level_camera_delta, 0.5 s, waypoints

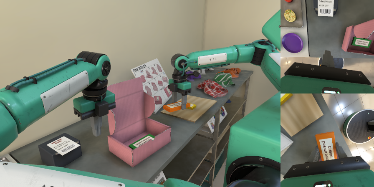R 174 367 868, 1 100 1, 51 0 -86, 54. L -146 299 522, -9 99 10, 72 -1 69, 0. Base. Camera 501, -1 33 94, 100 4 0

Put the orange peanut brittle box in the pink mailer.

R436489412500458500490 L500500500501500501501 B500500500
